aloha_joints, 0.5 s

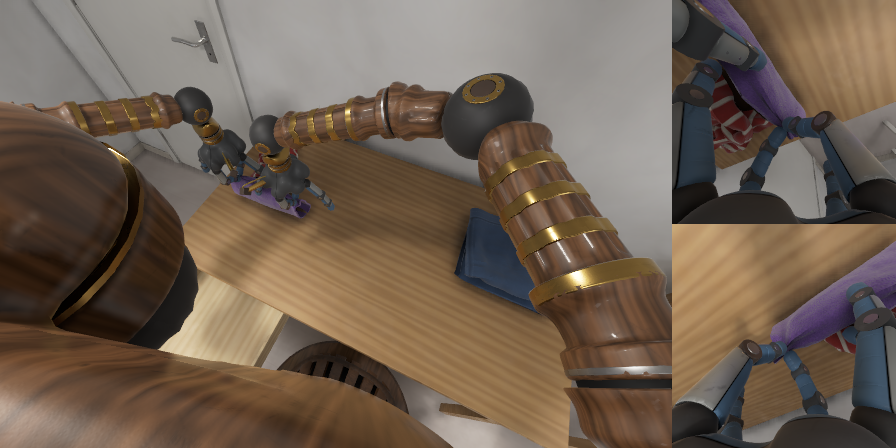R joints -26 92 -117 74 91 -66 90, 500 372 886, 13 0 -99, 97 19 13, 1, tips 0 -8 178, 116 0 177, 0 13 179, -116 0 177. L joints 94 87 -111 114 75 -65 35, 504 580 886, 13 0 -99, -97 -20 -13, 0, tips 0 11 176, 116 0 177, 0 -8 173, -115 0 177. Torso joints 366. Base. Head 26 59. Camera 96 36 1594, 46 22 -86, 43 -90 0
[1.640, 1.517, -1.939, 1.995, 1.302, -1.139, 0.616, 0.00, 0.000, 0.011, 0.176, 0.116, 0.000, 0.177, 0.000, -0.008, 0.173, -0.115, 0.000, 0.177, -0.452, 1.601, -2.037, 1.292, 1.590, -1.150, 1.567, 0.00, 0.000, -0.008, 0.178, 0.116, 0.000, 0.177, 0.000, 0.013, 0.179, -0.116, 0.000, 0.177, 0.366, 0.000, 0.000, 0.000, 0.450, 1.030]

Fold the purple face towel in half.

[1.791, 1.475, -2.010, 2.097, 1.137, -1.002, 0.626, 0.00, 0.000, -0.016, 0.154, 0.116, 0.000, 0.177, 0.000, 0.028, 0.141, -0.116, 0.000, 0.177, -0.517, 1.618, -2.122, 1.398, 1.441, -1.132, 1.794, 0.00, 0.000, 0.026, 0.151, 0.116, 0.000, 0.177, 0.000, -0.036, 0.135, -0.116, 0.000, 0.177, 0.366, 0.000, 0.000, 0.000, 0.448, 1.030]
